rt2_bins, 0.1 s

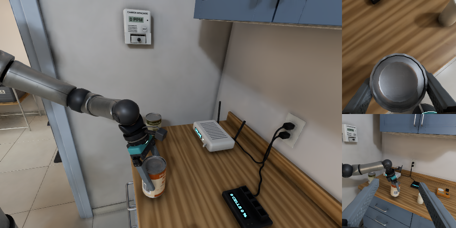R 388 -95 365, 33 94 -7, 94 -33 0, 80. L 537 334 80, 39 8 -92, 20 -98 0, 74. Camera 735 12 516, -39 78 -48, 87 48 7

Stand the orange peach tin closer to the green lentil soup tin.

0 128 128 128 128 128 128 0 128 128 129 128 128 128 52
